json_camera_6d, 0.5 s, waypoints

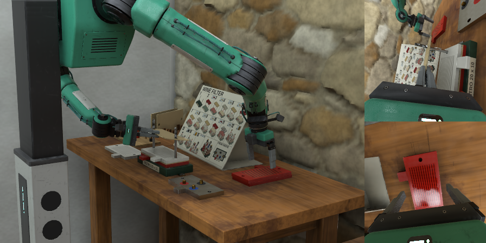R 290 143 2018, 14 94 30, 53 19 -83, 110. L -99 47 2113, 98 15 11, -16 98 12, 3. Base. Camera 1457, 0 -98 -21
{"right": {"position": [0.290, 0.143, 2.018], "rotation": [0.838, -0.272, 0.472, 0.527, 0.186, -0.829], "gripper": 0.110}, "left": {"position": [-0.099, 0.047, 2.113], "rotation": [0.090, 0.134, -0.987, -0.162, 0.980, 0.119], "gripper": 0.003}, "base": [0.000, 0.000, 0.000]}

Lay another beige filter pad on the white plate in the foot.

{"right": {"position": [0.290, 0.171, 2.025], "rotation": [0.837, -0.277, 0.471, 0.527, 0.180, -0.831], "gripper": 0.110}, "left": {"position": [-0.099, 0.093, 2.123], "rotation": [0.089, 0.141, -0.986, -0.149, 0.981, 0.126], "gripper": 0.000}, "base": [0.000, 0.000, 0.000]}
